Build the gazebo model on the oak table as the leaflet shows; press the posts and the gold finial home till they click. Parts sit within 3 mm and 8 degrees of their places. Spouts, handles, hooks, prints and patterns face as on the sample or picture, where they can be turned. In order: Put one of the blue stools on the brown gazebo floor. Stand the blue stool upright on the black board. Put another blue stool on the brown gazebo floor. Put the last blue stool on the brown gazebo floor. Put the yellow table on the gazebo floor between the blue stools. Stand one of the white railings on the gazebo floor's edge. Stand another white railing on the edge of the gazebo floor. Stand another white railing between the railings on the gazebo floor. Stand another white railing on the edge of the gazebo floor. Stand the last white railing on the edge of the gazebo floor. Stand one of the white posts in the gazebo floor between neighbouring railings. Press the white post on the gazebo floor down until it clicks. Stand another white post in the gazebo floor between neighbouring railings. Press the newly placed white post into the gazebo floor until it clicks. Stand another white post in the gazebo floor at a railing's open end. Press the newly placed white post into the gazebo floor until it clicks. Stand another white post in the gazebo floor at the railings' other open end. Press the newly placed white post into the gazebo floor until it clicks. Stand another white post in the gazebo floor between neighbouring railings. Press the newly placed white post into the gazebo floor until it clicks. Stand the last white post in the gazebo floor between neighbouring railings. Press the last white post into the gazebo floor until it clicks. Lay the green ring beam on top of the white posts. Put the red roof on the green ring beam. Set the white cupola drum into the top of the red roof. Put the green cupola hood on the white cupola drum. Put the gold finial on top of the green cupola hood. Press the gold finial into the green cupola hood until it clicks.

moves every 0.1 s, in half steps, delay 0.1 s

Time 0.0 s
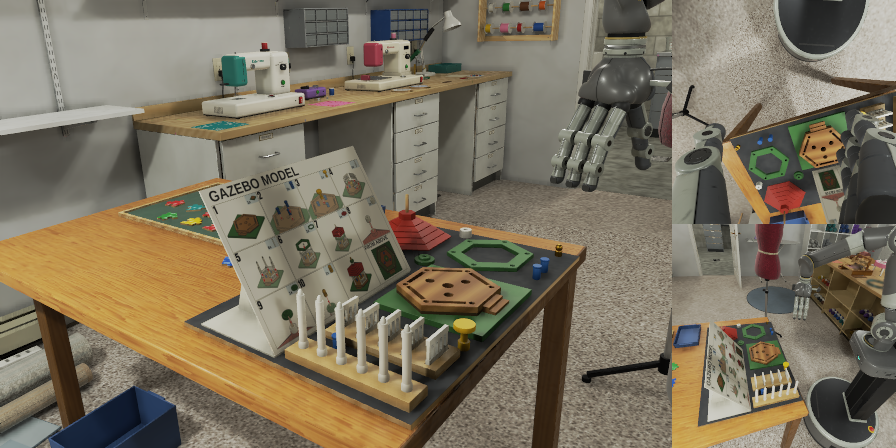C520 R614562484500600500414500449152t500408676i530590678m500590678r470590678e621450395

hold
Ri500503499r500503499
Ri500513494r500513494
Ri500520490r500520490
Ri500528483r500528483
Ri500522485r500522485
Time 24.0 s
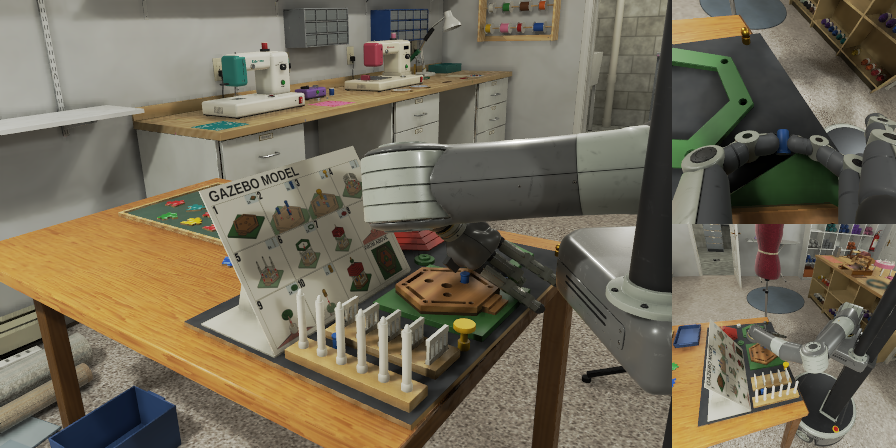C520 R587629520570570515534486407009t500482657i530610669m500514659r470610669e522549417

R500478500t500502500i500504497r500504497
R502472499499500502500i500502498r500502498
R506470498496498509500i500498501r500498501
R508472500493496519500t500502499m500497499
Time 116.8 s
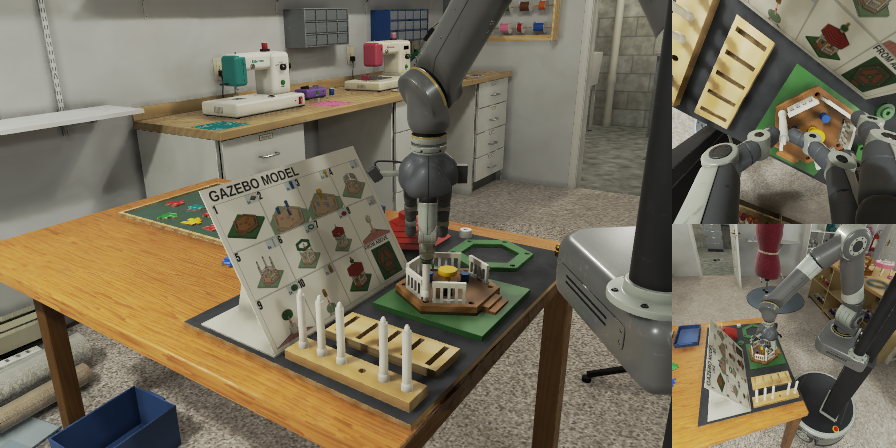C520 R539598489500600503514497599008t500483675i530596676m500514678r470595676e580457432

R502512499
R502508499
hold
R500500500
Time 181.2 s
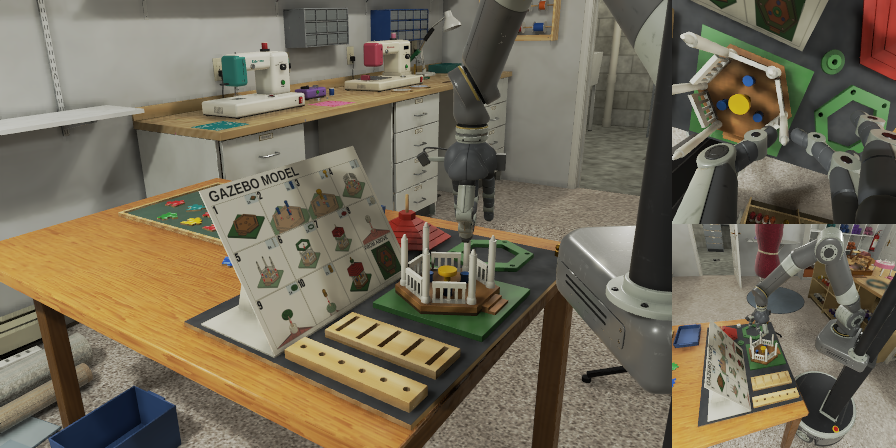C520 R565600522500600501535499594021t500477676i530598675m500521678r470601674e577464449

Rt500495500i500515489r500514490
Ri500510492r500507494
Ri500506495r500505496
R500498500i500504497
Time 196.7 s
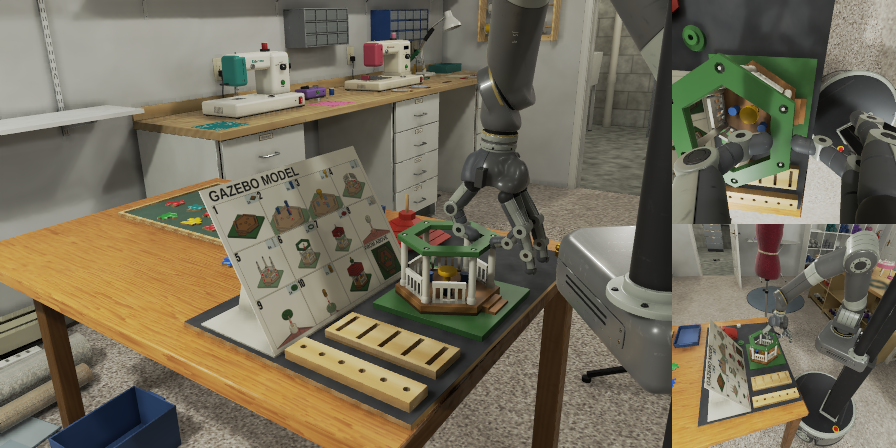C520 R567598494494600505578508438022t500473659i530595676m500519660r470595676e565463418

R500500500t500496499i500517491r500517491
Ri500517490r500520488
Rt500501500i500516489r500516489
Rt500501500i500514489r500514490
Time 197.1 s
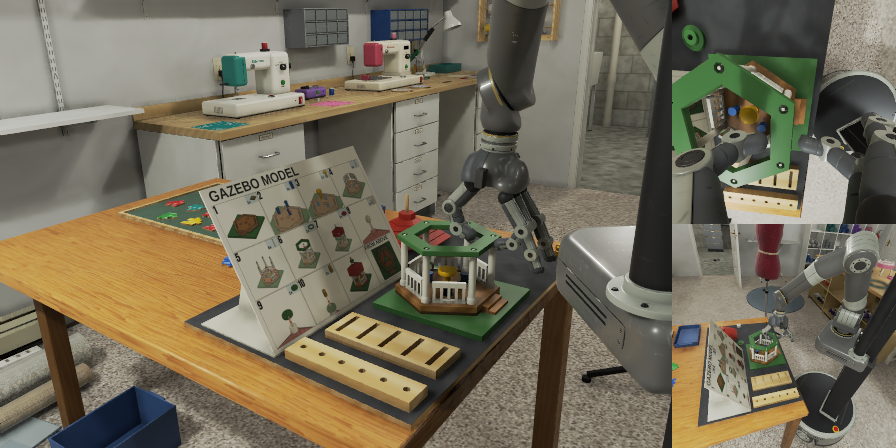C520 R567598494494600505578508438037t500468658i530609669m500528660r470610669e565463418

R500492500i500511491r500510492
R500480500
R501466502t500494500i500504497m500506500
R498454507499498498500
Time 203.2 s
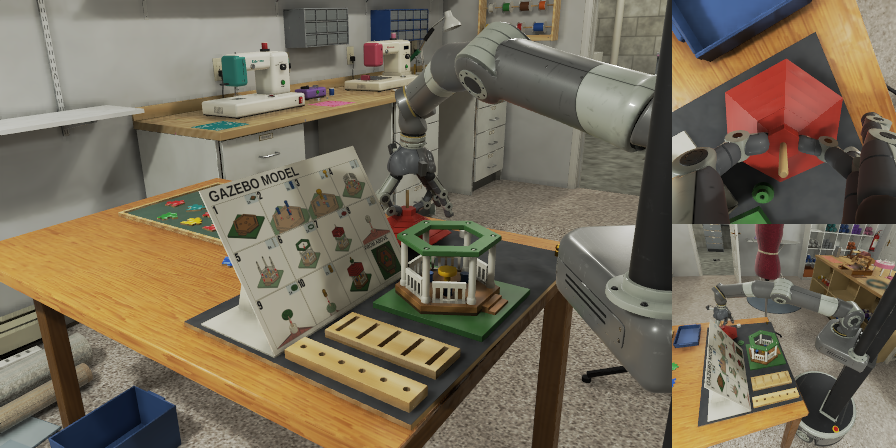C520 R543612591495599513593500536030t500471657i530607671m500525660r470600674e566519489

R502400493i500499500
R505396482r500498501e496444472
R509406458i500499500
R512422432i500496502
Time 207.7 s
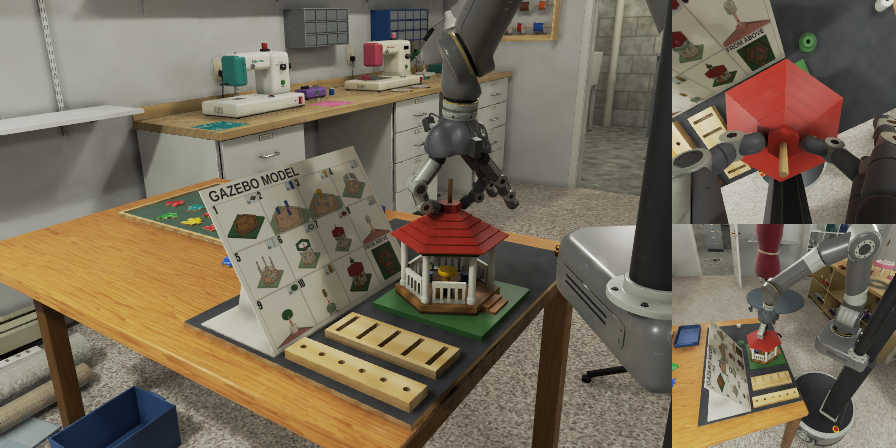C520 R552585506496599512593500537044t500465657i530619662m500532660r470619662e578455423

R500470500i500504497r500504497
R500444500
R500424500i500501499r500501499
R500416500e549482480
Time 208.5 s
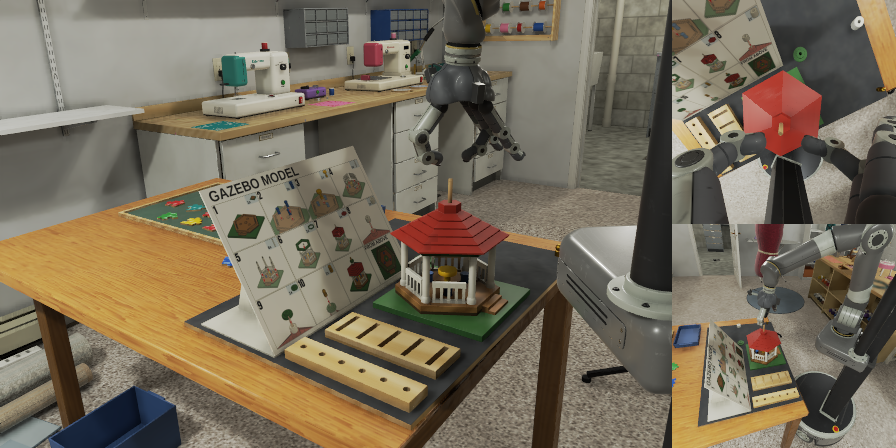C520 R553562508496599512594500534040t500467657i530621660m500530659r470621660e591450418

R520538563498524499500t500500501i500505496m500500501r500505496
R525550576496530499500m500501501
R527554584496534501500i500504496r500504496
R528556588498534501500i500501499r500501499
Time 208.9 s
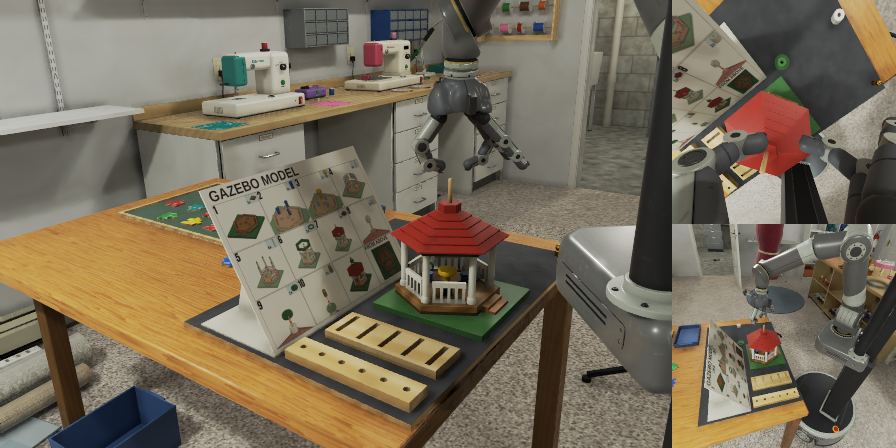C520 R558571522499600509599500515037t500469658i530624657m500529660r470624657e576457426

R528558588498534501500
R528556588498534501500
R528556588498532501500
R528556588501532502500
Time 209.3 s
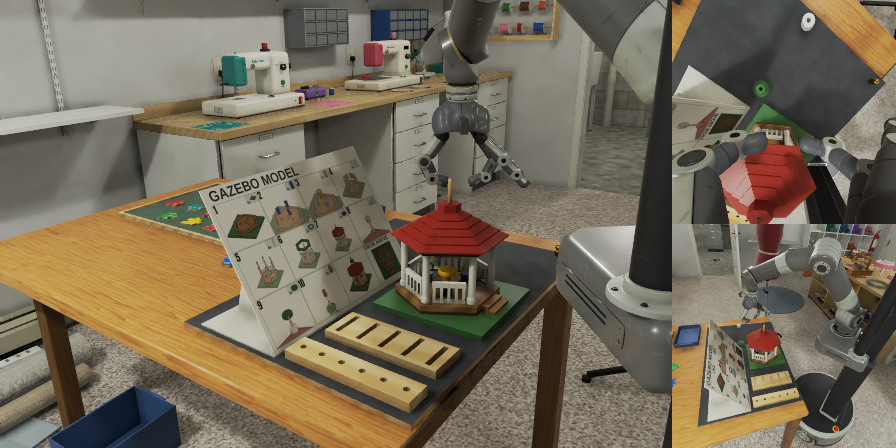C520 R564584542501600506599499488038t500468658i530625657m500530660r470625657e563471446

R528556588501534502500
R528554588499534502500
R528556588499534502500
R528556588499534502500
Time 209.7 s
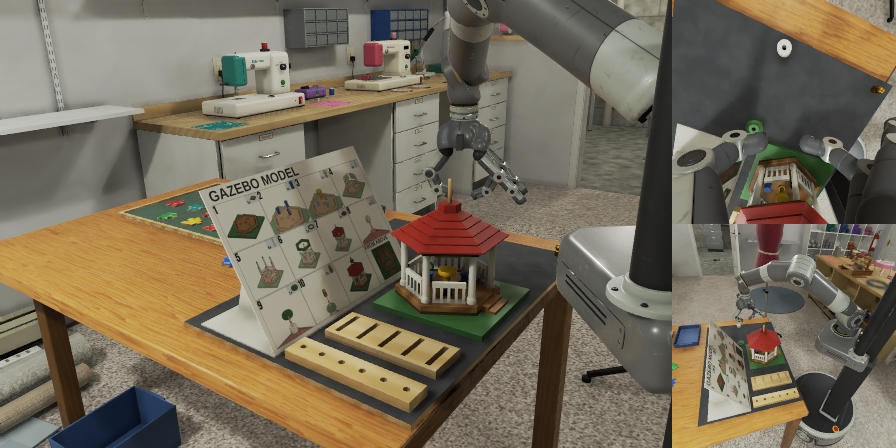C520 R570597561502600503593500463038t500468658i530625657m500530660r470625657e560488466

R528554588499534502500
R527554588501534502500
R526554586501532502500
R522550573501526502500
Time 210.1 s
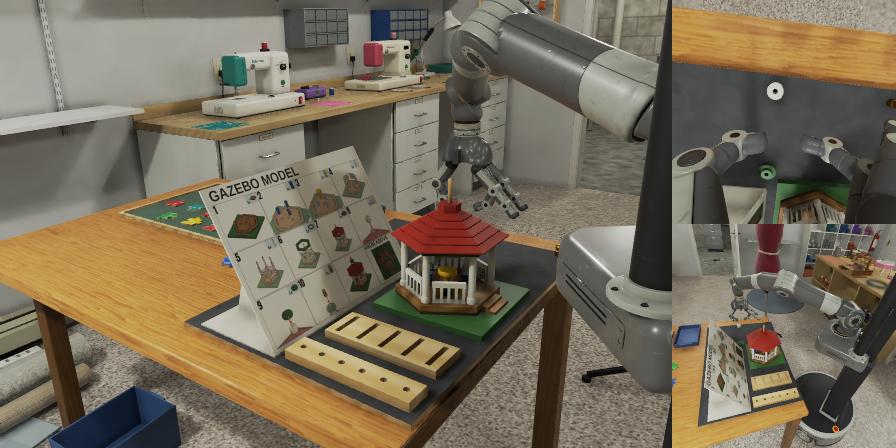C520 R577609580501600500580499440038t500468658i530625657m500530660r470625657e565508484

R517546555501522504500
R507536531
R501526512502504501500
R497512503
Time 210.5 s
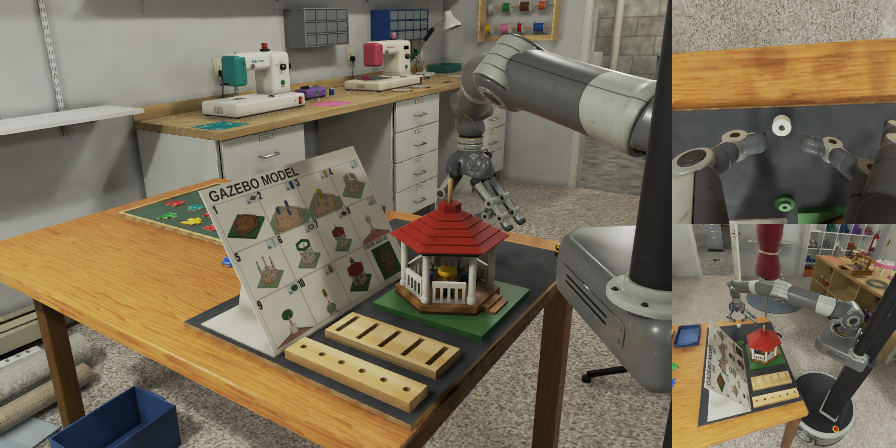C520 R580619590500600499572499430038t500468658i530625657m500530660r470625657e574524496

hold
hold
R500498500
R500500500
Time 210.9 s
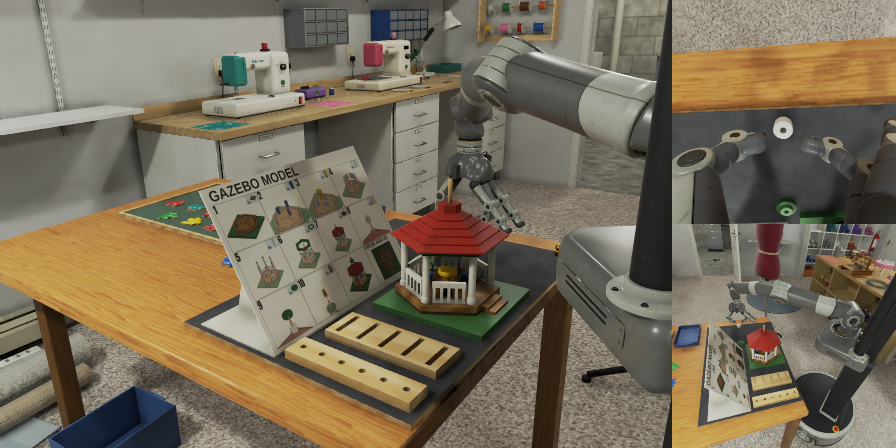C520 R580620590500600500571500430038t500468658i530625657m500530660r470625657e574525496

R500510500
R500520500
R502528499
R502532499e496520499
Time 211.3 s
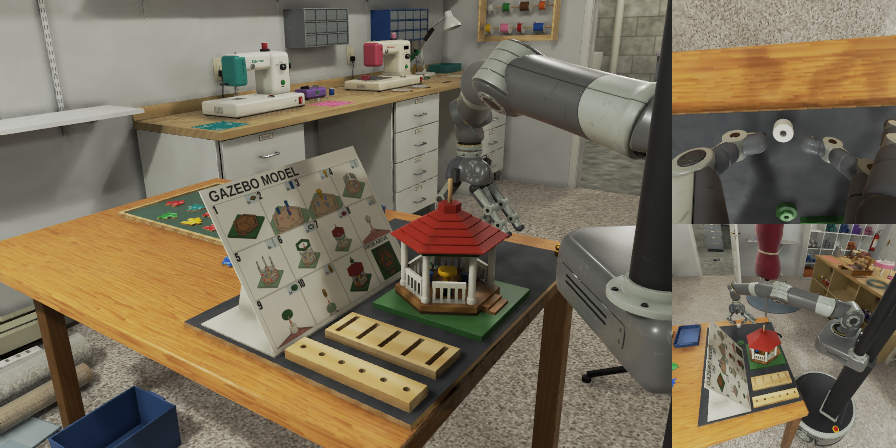C520 R580623591500600500571500430038t500468658i530625657m500530660r470625657e574526496

R500530500e496522501
R498522501
R500510500
hold
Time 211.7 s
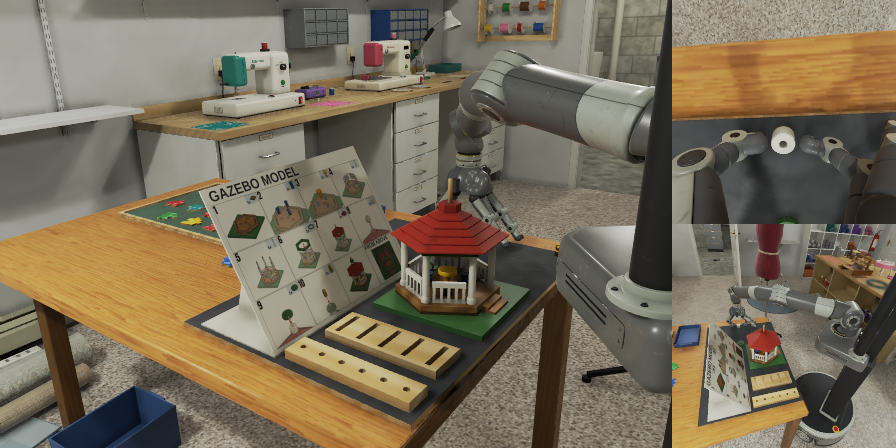C520 R580629591500600500572500430038t500468658i530625657m500530660r470625657e574530497

hold
Rt500506500m500495500
hold
Rm500495500
Rt500503500m500495500
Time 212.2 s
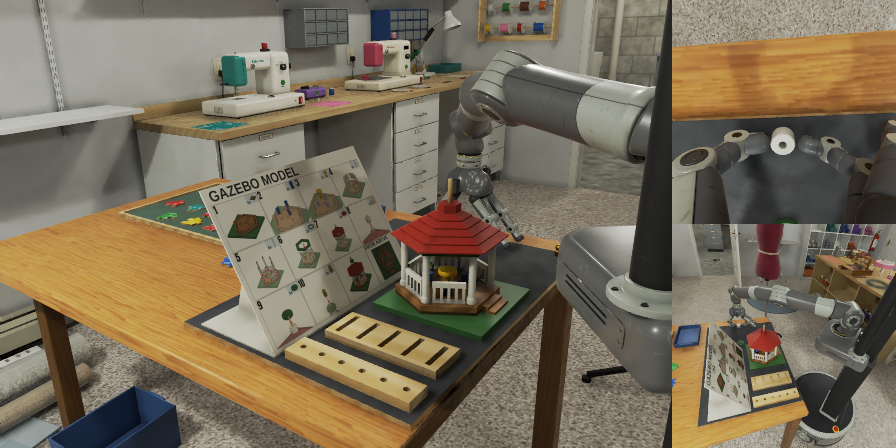C520 R580629591500600500571500430031t500472658i530625657m500526660r470625657e574530497

Rt500502500m500495500
Rt500499499m500498499
Rt500500498i500496504m500496497r500496504
Rt500503497i500493506m500494496r500493506
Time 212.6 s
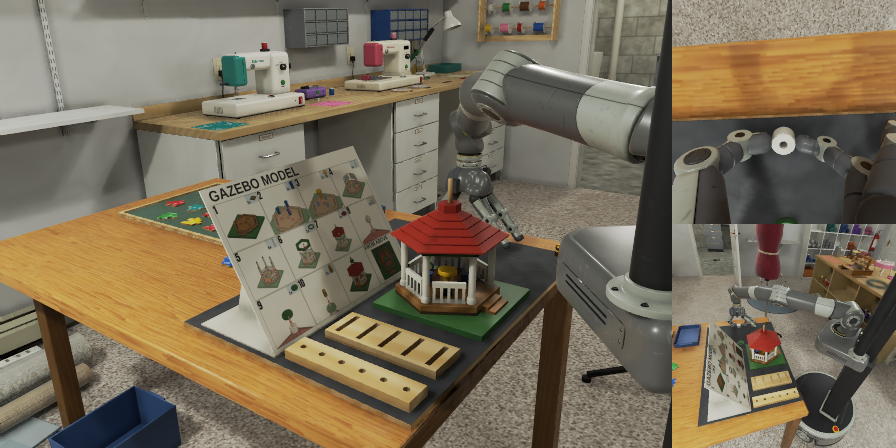C520 R580629591500600500571500430027t500473658i530625657m500523661r470625657e574530497

Ri500493506r500493506
Rt500505498i500492506m500493498r500492506
Ri500492506r500492506
Ri500492506r500492506
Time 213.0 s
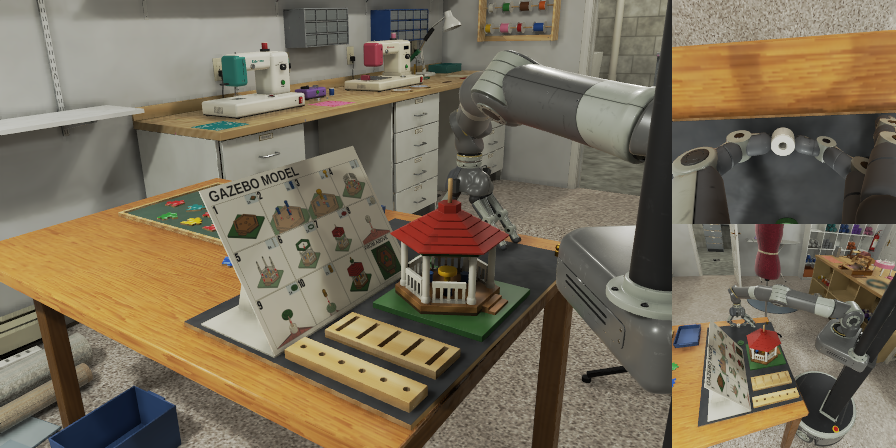C520 R580629591500600500571500430025t500473657i530617663m500522659r470617663e574530497

Ri500492505r500492505
R500494500i500492505r500492505
R499482498i500492505r500492505
R497460490i500492505r500492505
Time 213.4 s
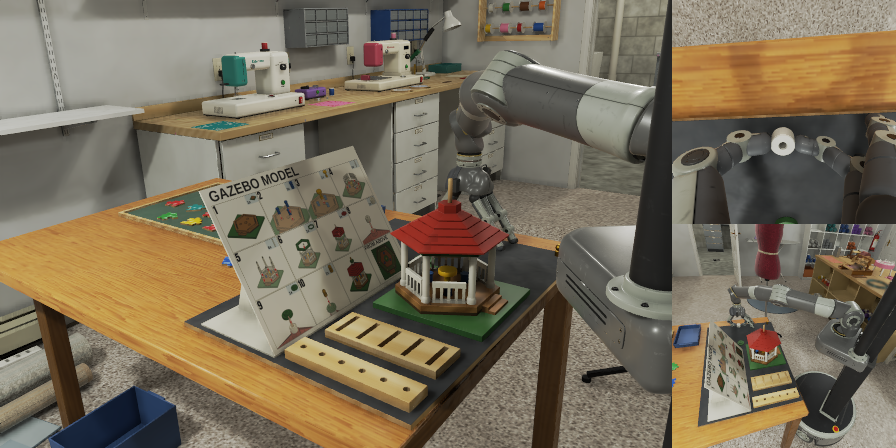C520 R580628590500600499571500430025t500474657i530609669m500522659r470608669e574530497

R494436479
R486424458
R478428436
R474434420499500498500
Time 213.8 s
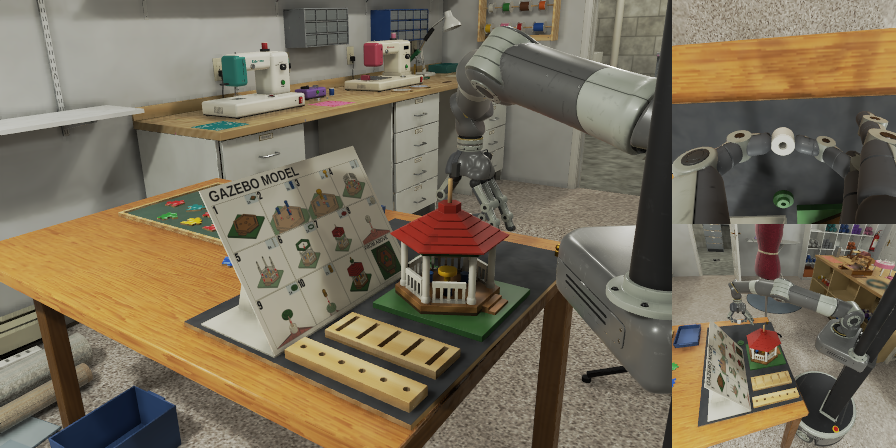C520 R578616585499600500571501430025t500474657i530601674m500522659r470601674e569518491

R474438414
R473438412e458430422
R472440412
R472440412
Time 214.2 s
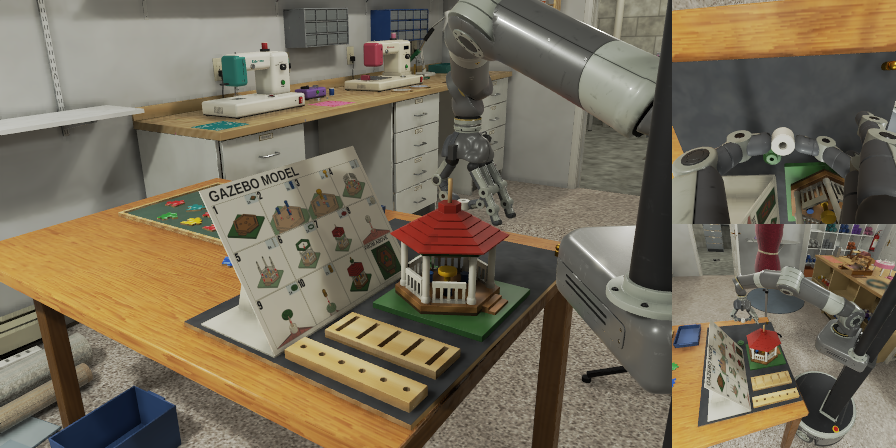C520 R572602567500600501571501430025t500474657i530601674m500522659r470601674e559500474

R473440412
R473440412
R472440412
R472440412
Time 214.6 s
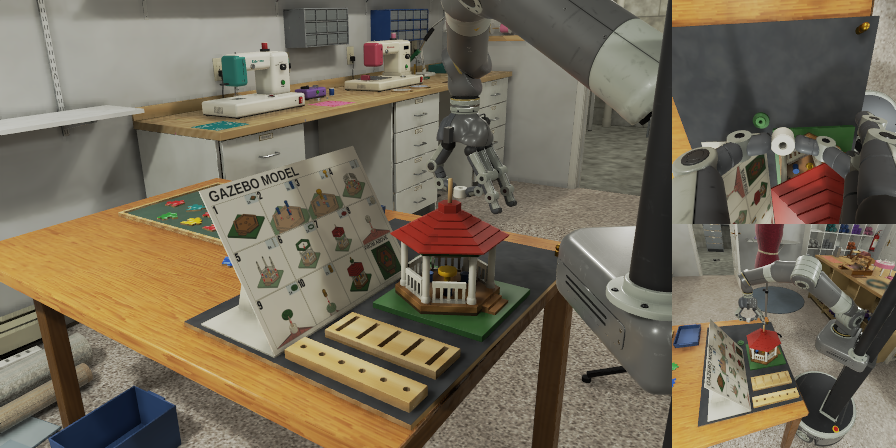C520 R566589548500600501571501430025t500474657i530601674m500522659r470601674e555485455

R472440414
R472440414
R472440414497500497500
R474440414e518462416
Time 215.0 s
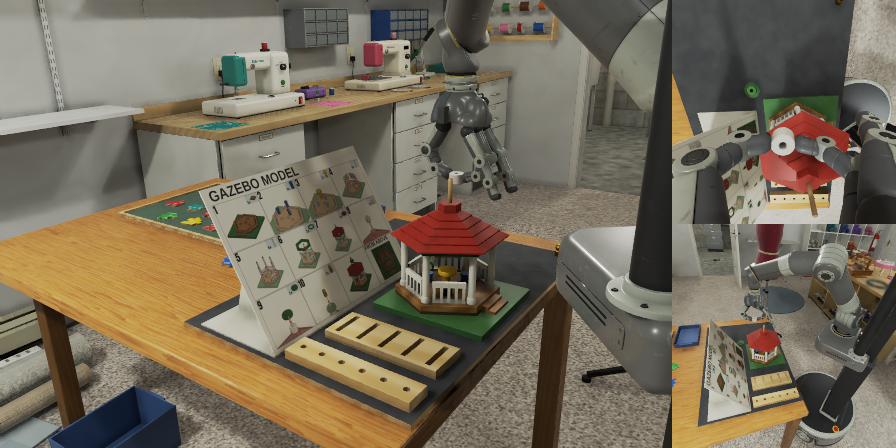C520 R560576528500600501571501430025t500474657i530601674m500522659r470601674e557472435

R473442416
R476452428
R483468445
R488490466
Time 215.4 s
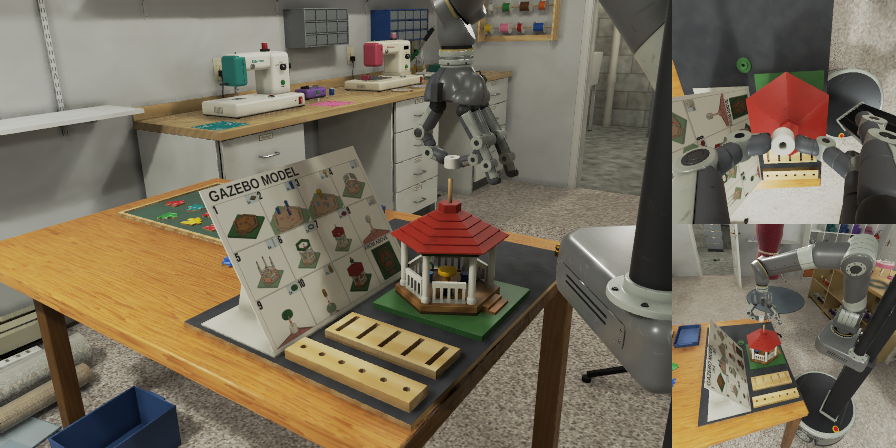C520 R554564510500600501571500430025t500474657i530601674m500522659r470601674e563464416

R493510483
R499516496
R500510500498500501500
hold
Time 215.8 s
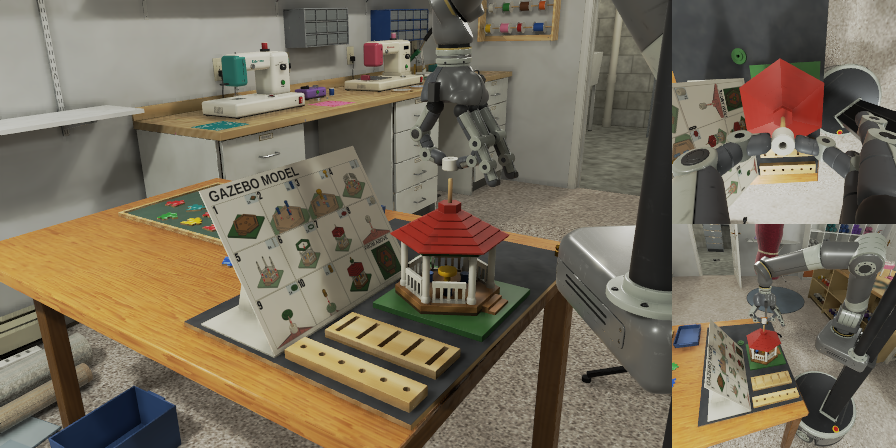C520 R552564505501600500571499430025t500474657i530601674m500522659r470601674e563463412

hold
R502508499
R502518501501500502500
R502520501
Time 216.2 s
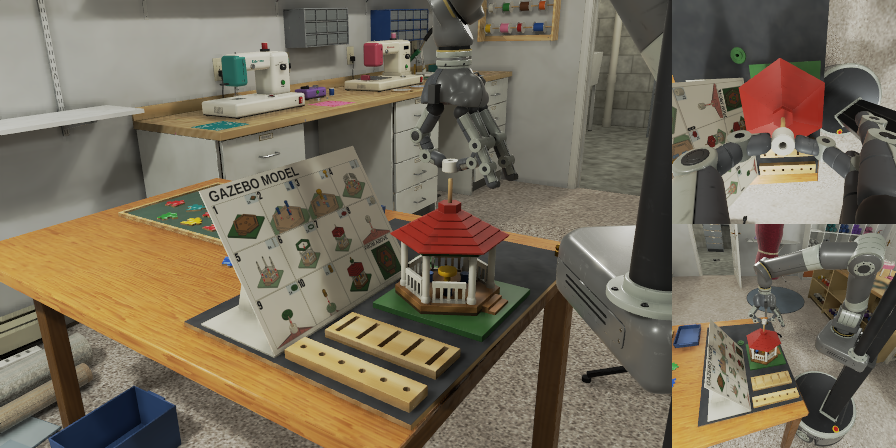C520 R553565505501600499571499430025t500474657i530601674m500522659r470601674e563463413

R502520501502500501500
R500524500
R500530500
R500536500
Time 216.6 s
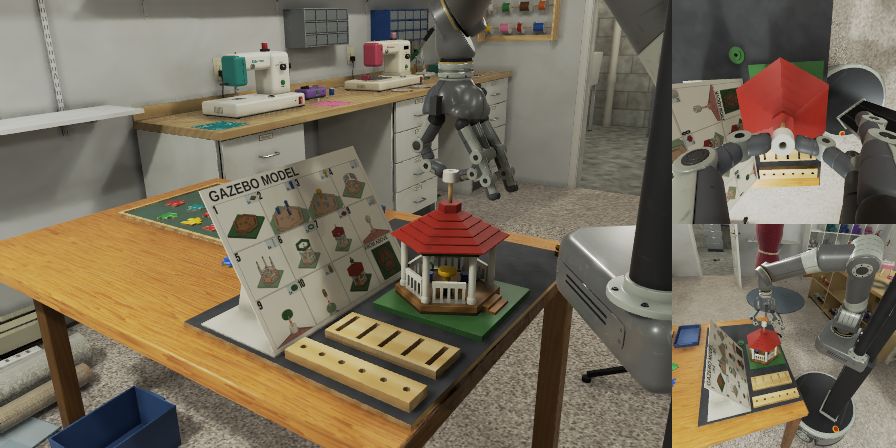C520 R553570505500600500571501430025t500474657i530601674m500522659r470601674e561464414

R500538500
R500532500
R500520500
R502510499
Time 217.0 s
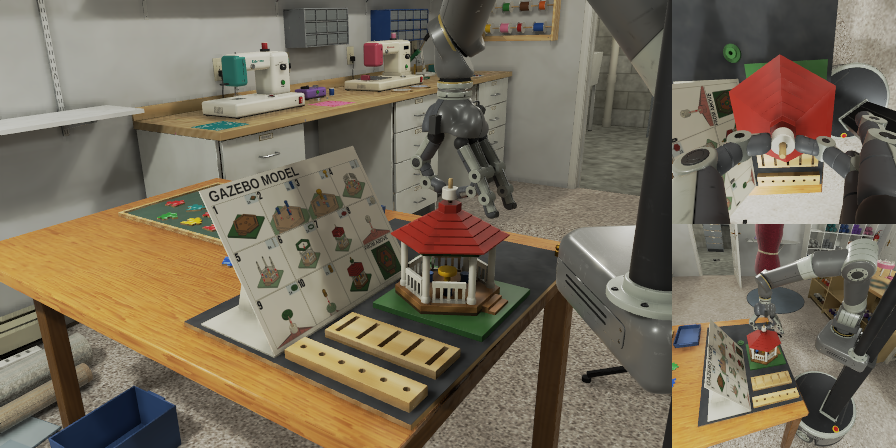C520 R553578505500600500571500430025t500474657i530601674m500522660r470601674e558467416

hold
hold
hold
Rt500502500m500496499
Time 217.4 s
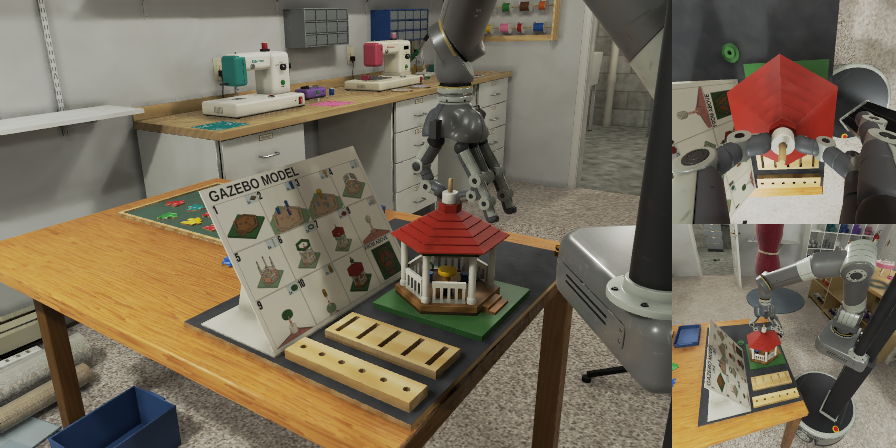C520 R553580505500600500571501430025t500474657i530601674m500522659r470601674e558468416

Rt500500499m500499500
Rt500498500m500501500
Rt500497500m500503500
R500500500t500497500m500504500
Rt500497500
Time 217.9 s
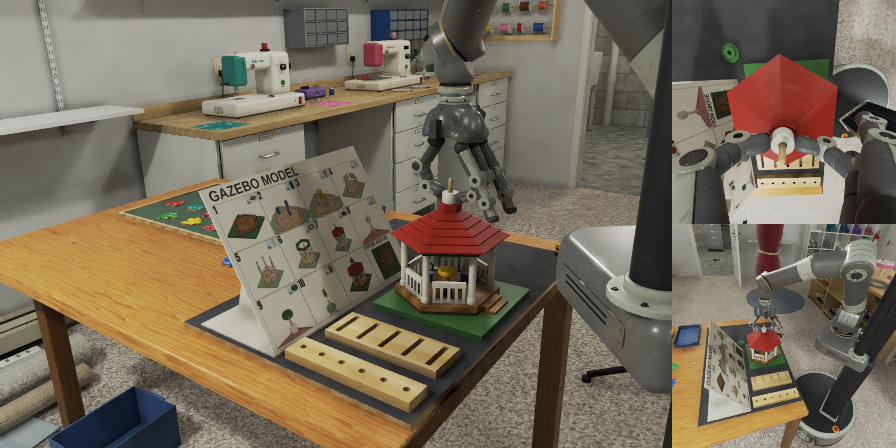C520 R553580505500600500571501430029t500472657i530601674m500523660r470601674e558467416

Rt500499500i500507496m500503500r500507496
Ri500514491r500514491
Rt500500501i500514491r500518488
Ri500512491r500515488
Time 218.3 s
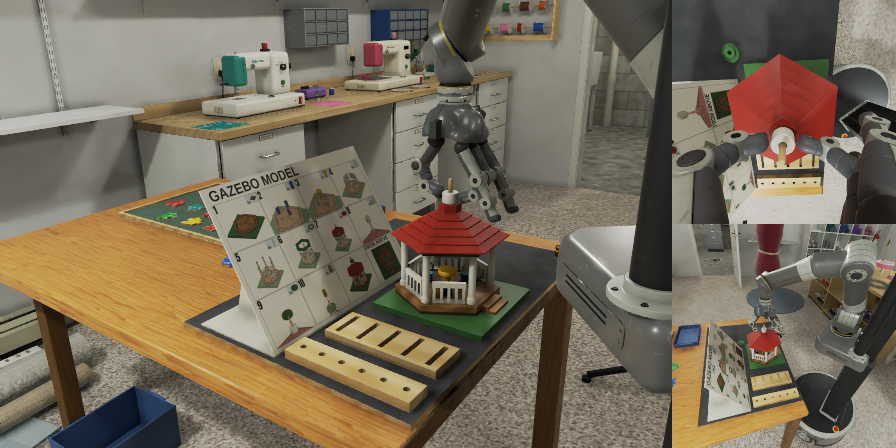C520 R553580505500600500571501430034t500470657i530607671m500527660r470607671e558467416

R500492500i500510492r500510492
R500480500i500505496r500506494
R500458500r500504497
R500434500i500505496
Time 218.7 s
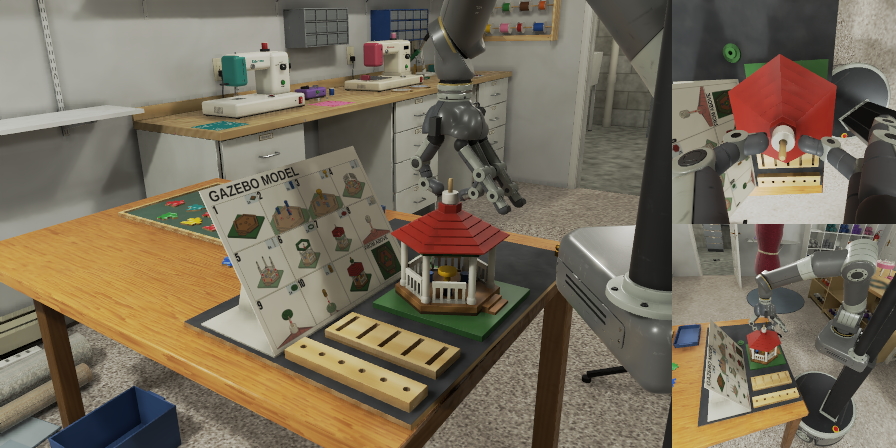C520 R553578505499600500571501430035t500469658i530618663m500528660r470622659e559467415

R501428502t500501500i500505496r500501499
R502440506500498500500
R499468519498494501500r500501499
R496502537498490501500r500503497
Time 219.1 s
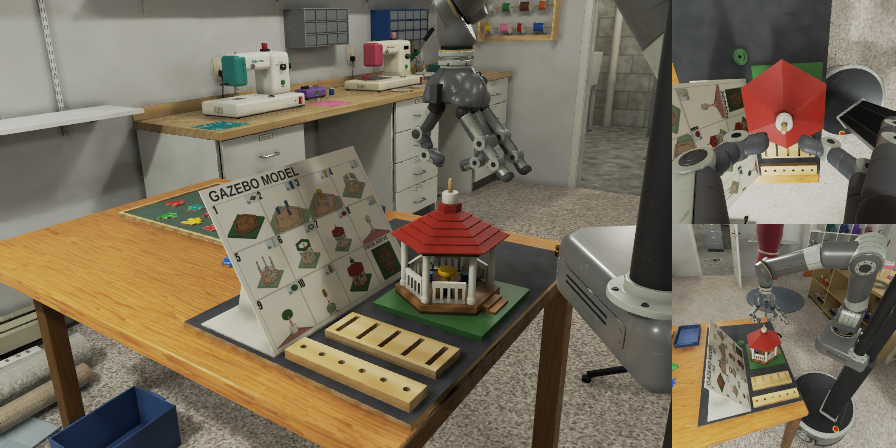C520 R553563506499600501572501430034t500470658i530623658m500528660r470622660e564462412

R496532559499486498500r500503497
R494548576499482498500r500504496
R492556585500478500500
R492558591501478502500r500503497
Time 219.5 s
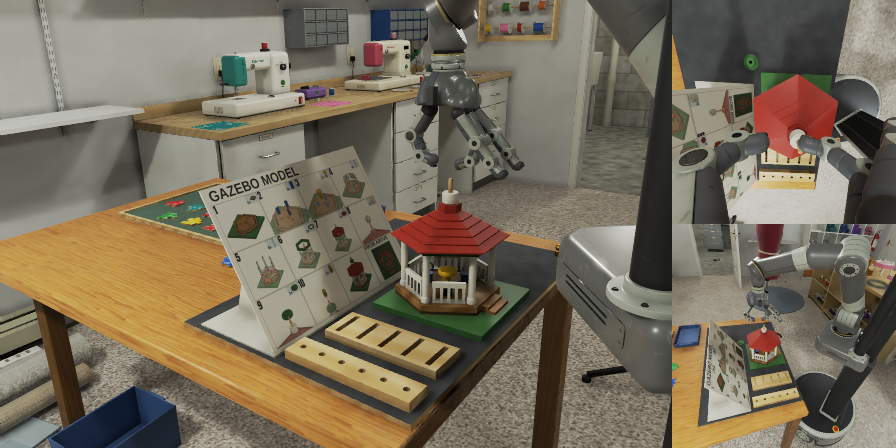C520 R552568518500600499579499439034t500470658i530625657m500528660r470621661e559467425

R492558591502478501500r500503497
R494562591502476501500
R492568583502478501500r500503497
R494578574502482501500
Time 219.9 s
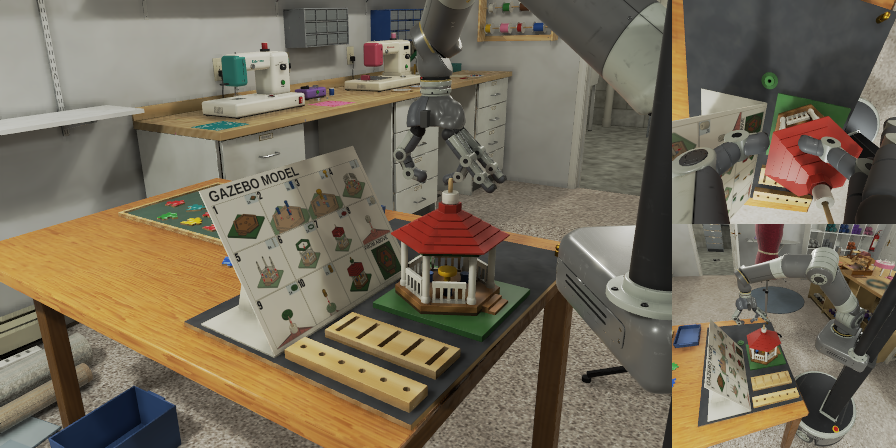C520 R550581538501600499589499454034t500470658i530625657m500528660r470620661e554479446

R493588558502486501500
R497598540502490501500r500503497
R498600523502494501500
R499596511r500503497
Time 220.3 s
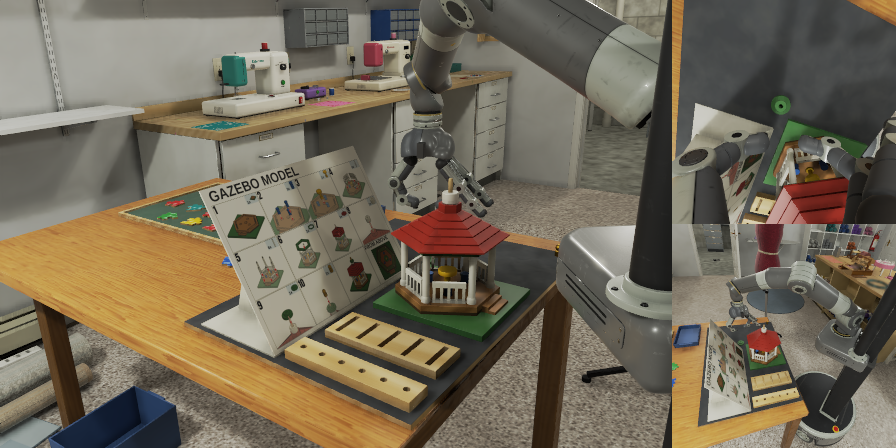C520 R549601551501600499593499464034t500470658i530625657m500528660r470619662e552493461

R499578502r500503497
R500552500502500501500e487528506
R502528499
hold
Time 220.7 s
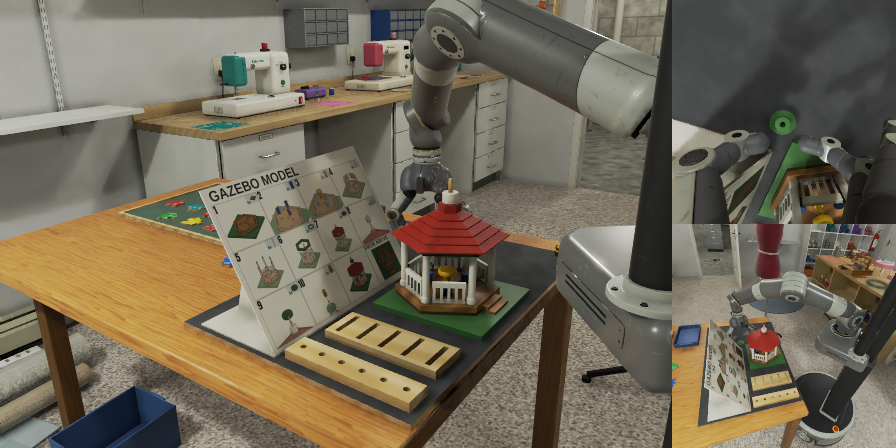C520 R549618553500600499594499465034t500470658i530625657m500528660r470616664e549502466

Rr500506495
hold
hold
R500510500r500505496
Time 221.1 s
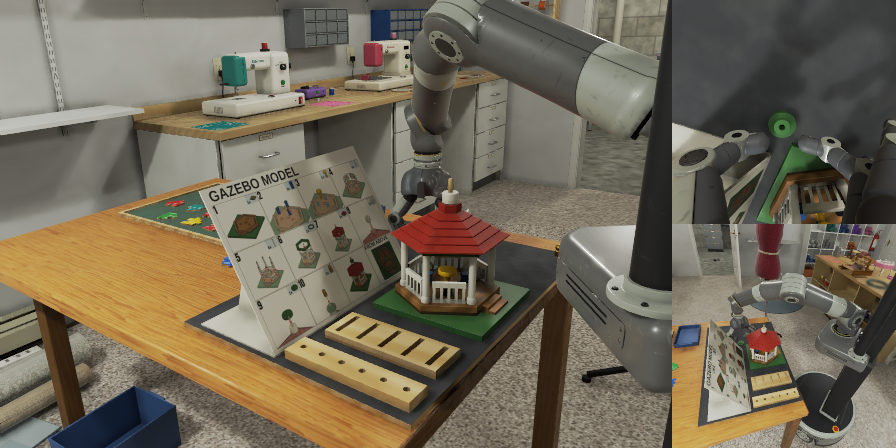C520 R549619553500600500594500465034t500470658i530625657m500528660r470617663e549503466

R500520500r500505496
R500528500r500505496
R500530500r500504496
R500526500
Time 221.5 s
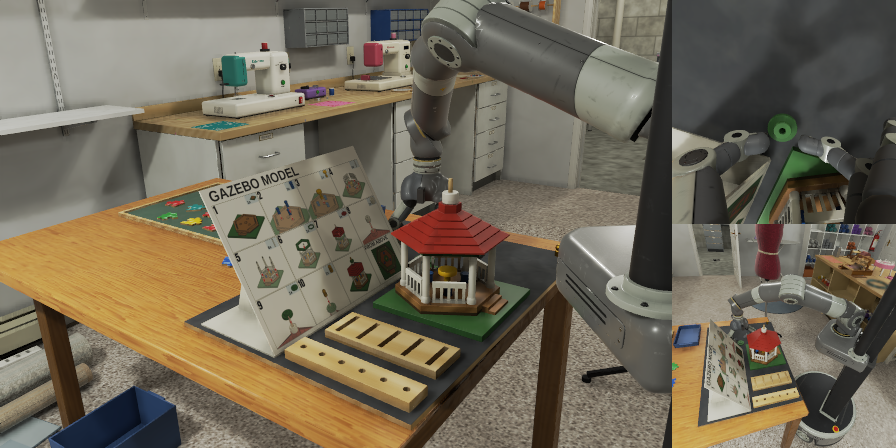C520 R549622553500600500594500465034t500470658i530625657m500528660r470621660e549505467

R500520500
R500512500
hold
hold
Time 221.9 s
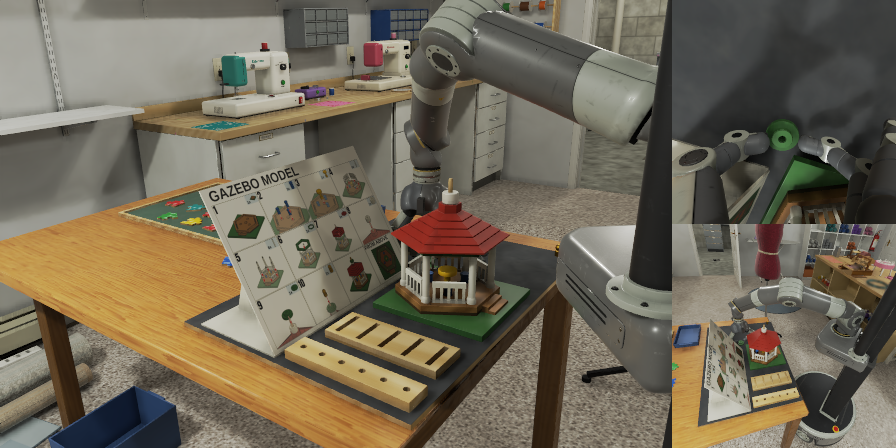C520 R549627553500600500594500465034t500470658i530625657m500528660r470624657e548508468

Rt500504500m500496500
Rt500505500m500495500
Rm500495500
Rt500503500m500495500
Rt500503500m500495500
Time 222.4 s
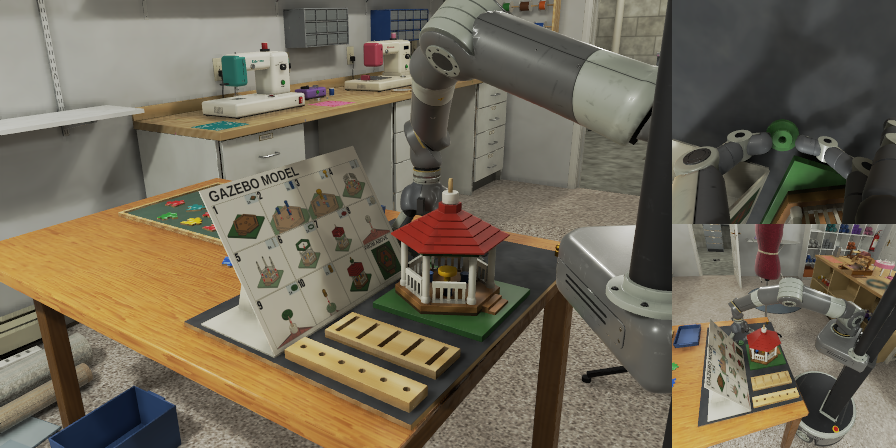C520 R549627553500600500594500465026t500474658i530625657m500523660r470624657e548508468

Rt500503500m500495500
Rt500503500m500495500
Rt500499499m500499499
Rt500501498i500497502m500496497r500498502
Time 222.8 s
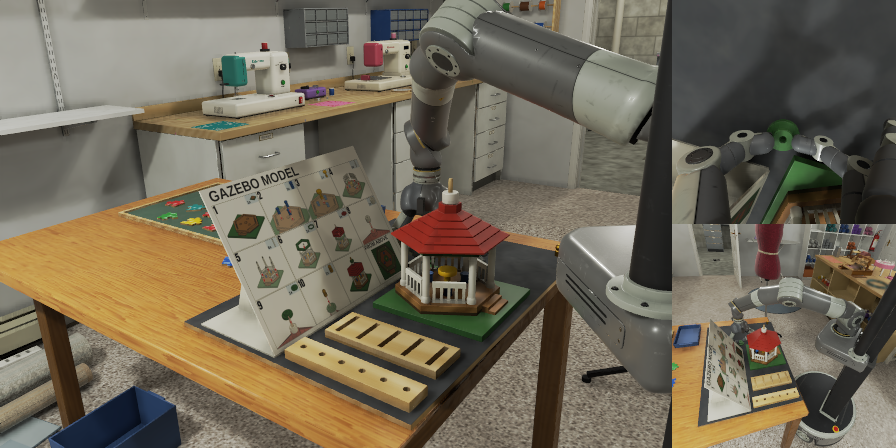C520 R549627553500600500594500465020t500476659i530625657m500519661r470624657e548507468

Rt500503497i500493506m500493496r500493506
Rt500505498i500493506r500493506
Ri500492506m500492497r500492506
Rt500506498i500492506r500492506
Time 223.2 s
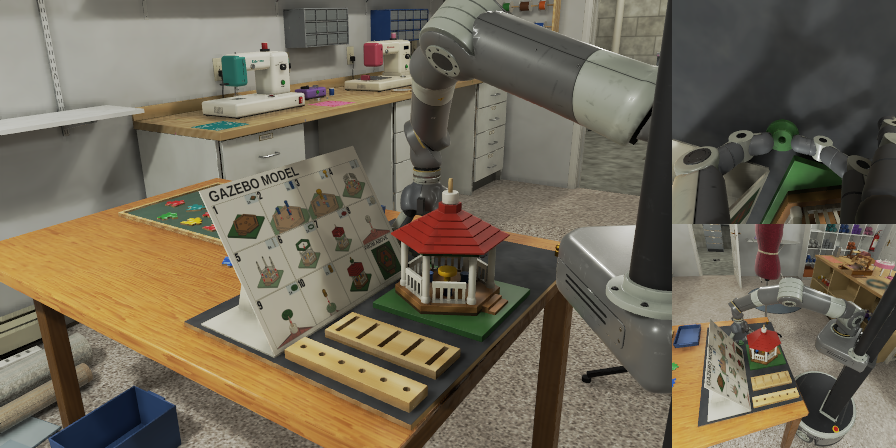C520 R549627553500600500594500465020t500475658i530619662m500519660r470619661e548508468

Ri500492506r500492506
Ri500492505r500492505
R500498500i500492505r500492505
R500486500i500492505r500492505
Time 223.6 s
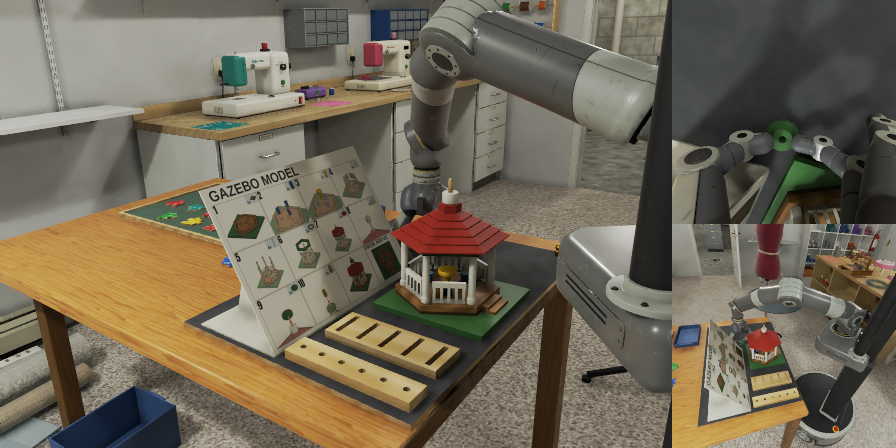C520 R549627553500600500594500465020t500476658i530610669m500519660r470610668e548507468

R500470500i500492505r500492505
R500444500i500494503r500492504
R499418498
R501400498
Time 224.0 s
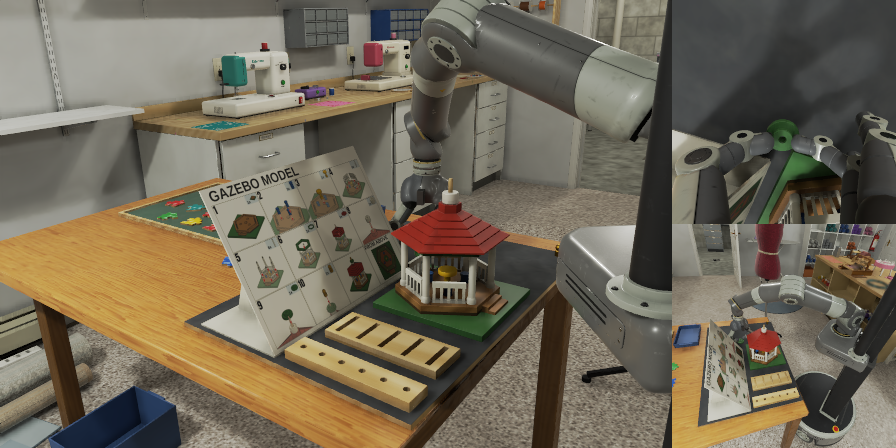C520 R549621553500600500594500465020t500476658i530600674m500519660r470600674e549503466

R503394495i500497501r500497501
R502396483
R504398468i500496501r500498501
R505406449
